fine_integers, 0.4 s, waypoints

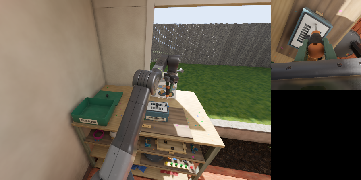R 446 -586 1153, 0 1 -100, -100 -2 0, 31. Camera -87 -42 1577, 77 -36 -52, -43 -90 0
44620,-58598,115289,-22353,22012,102,3095

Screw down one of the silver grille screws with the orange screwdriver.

44902,-58510,115296,-29998,9344,170,2132
